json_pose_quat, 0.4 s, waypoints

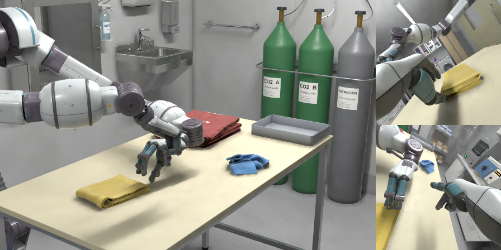R 883 122 155, 0 0 -100, 47 89 0, 0, tips 77 105 109, 24 72 157, 8 54 93. L 754 190 61, -2 -64 -77, 3 76 -64, 48, tips 21 -24 154, 30 -92 155, 6 -92 154. Base. Camera 1885 -1125 764, -56 77 -29, 81 59 0
{"right": {"position": [0.883, 0.122, 0.155], "rotation": [0.001, 0.240, 0.971, -0.002], "gripper": 0.000, "thumb": [0.077, 0.105, 0.109], "index": [0.024, 0.072, 0.157], "middle": [0.008, 0.054, 0.093]}, "left": {"position": [0.754, 0.190, 0.061], "rotation": [0.004, -0.019, -0.939, 0.343], "gripper": 0.048, "thumb": [0.021, -0.024, 0.154], "index": [0.030, -0.092, 0.155], "middle": [0.006, -0.092, 0.154]}, "base": [0.000, 0.000, 0.000]}

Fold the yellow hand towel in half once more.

{"right": {"position": [0.883, 0.123, 0.155], "rotation": [0.001, 0.235, 0.972, -0.003], "thumb": [0.034, 0.051, 0.095], "index": [0.023, 0.073, 0.156]}, "left": {"position": [0.752, 0.189, 0.051], "rotation": [0.004, -0.018, -0.940, 0.341], "thumb": [0.022, -0.024, 0.154], "index": [0.030, -0.093, 0.155]}}
